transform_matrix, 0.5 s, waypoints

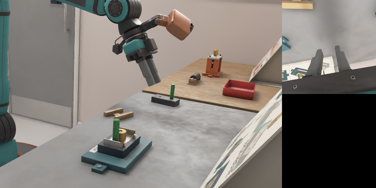R 778 52 117, 51 5 -86, -10 99 0, 29. Camera 1193 -693 307, -50 82 -26, 84 54 8
matrix: -0.855 -0.103 0.508 0.778 -0.091 0.995 0.050 0.052 -0.510 -0.004 -0.860 0.117; gripper: 0.029

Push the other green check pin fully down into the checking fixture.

matrix: -0.814 -0.313 0.490 0.747 -0.268 0.950 0.162 0.226 -0.516 0.001 -0.857 0.095
